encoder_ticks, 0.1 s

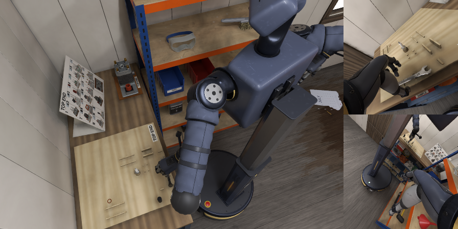R joints 72 143 -118 115 124 -70 -132, 18 -466 242, 0 0 -100, 13 99 0, 96, tips 15 -12 123, 21 106 124, 4 106 125, -13 107 122, -28 104 102. L joints -57 45 -19 125 -30 -82 130, 115 392 58, 3 9 -100, -30 -95 -9, 52, tips 17 -6 123, 18 -92 125, 4 -56 110, -10 -40 66, -21 -39 59. Torso joints 931. Base. Camera -236 559 1135, 47 -30 -83, -58 -81 -4
2866,3674,709,3361,3455,1254,548,96,15,-12,123,21,106,124,4,106,125,-13,107,122,-28,104,102,1405,2560,1834,3465,1702,1114,3529,52,17,-6,123,18,-92,125,4,-56,110,-10,-40,66,-21,-39,59,931,0,0,2048

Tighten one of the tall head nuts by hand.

2866,3674,709,3361,3455,1254,548,96,15,-12,123,21,106,124,4,106,125,-13,107,122,-28,104,102,1405,2560,1834,3465,1702,1114,3529,96,15,12,123,24,-106,124,6,-105,125,-10,-40,66,-22,-40,59,931,0,0,2048
